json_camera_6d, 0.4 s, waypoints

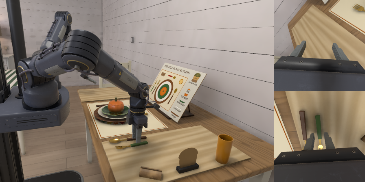R -2 210 821, -4 96 28, 39 27 -88, 29. L -323 -104 1484, 78 52 35, -23 75 -61, 79. Base. Camera 478, 4 -96 -28
{"right": {"position": [-0.002, 0.210, 0.821], "rotation": [0.919, -0.077, 0.388, 0.393, 0.271, -0.879], "gripper": 0.029}, "left": {"position": [-0.323, -0.104, 1.484], "rotation": [0.588, -0.396, -0.706, -0.231, 0.754, -0.615], "gripper": 0.079}, "base": [0.000, 0.000, 0.000]}

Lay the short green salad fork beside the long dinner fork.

{"right": {"position": [-0.003, 0.234, 0.828], "rotation": [0.915, -0.079, 0.396, 0.402, 0.270, -0.875], "gripper": 0.029}, "left": {"position": [-0.323, -0.104, 1.484], "rotation": [0.588, -0.396, -0.705, -0.230, 0.754, -0.615], "gripper": 0.079}, "base": [0.000, 0.000, 0.000]}
